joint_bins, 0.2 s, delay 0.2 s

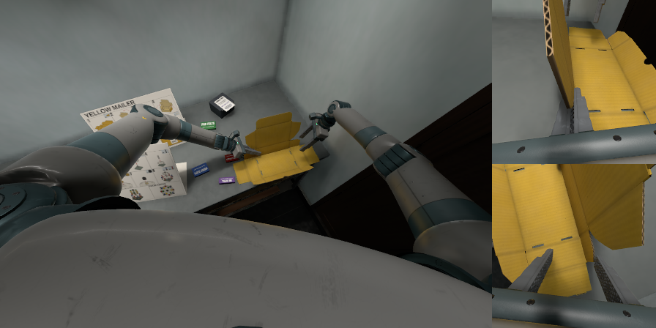R joints 52 22 -65 48 77 -70 -77, 690 -198 80, -6 32 -95, 100 7 -4, 78. L joints 57 22 -122 61 29 22 51, 614 31 31, 23 -79 -57, -86 -44 25, 2. Torso joints 930. Base. Camera 119 10 874, 44 8 -90, 18 -98 0

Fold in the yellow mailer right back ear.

118 141 120 165 111 138 132 156 128 128 128 128 128 128 128 1 128 128 128 128
